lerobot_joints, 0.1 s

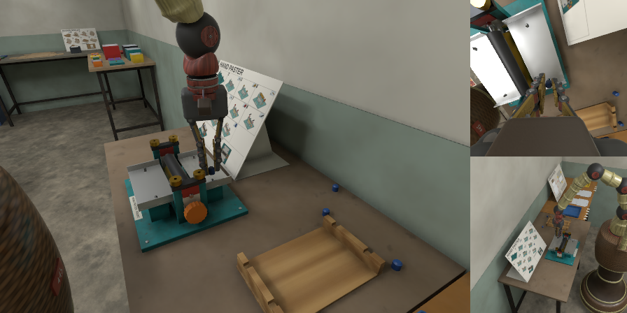R joints -16 14 41 95 0 29 -61, 520 144 116, 1 0 -100, 98 -21 1, 14. Torso joints 272. Base. Camera 388 -384 433, 30 82 -49, 93 -36 -3
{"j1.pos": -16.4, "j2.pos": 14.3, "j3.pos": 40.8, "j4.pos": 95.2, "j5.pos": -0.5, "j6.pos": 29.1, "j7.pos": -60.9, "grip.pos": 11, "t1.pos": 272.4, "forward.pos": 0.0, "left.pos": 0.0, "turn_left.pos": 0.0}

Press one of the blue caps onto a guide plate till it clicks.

{"j1.pos": -16.3, "j2.pos": 14.8, "j3.pos": 41.0, "j4.pos": 94.9, "j5.pos": -0.5, "j6.pos": 28.6, "j7.pos": -61.0, "grip.pos": 5, "t1.pos": 272.4, "forward.pos": 0.0, "left.pos": 0.0, "turn_left.pos": 0.0}
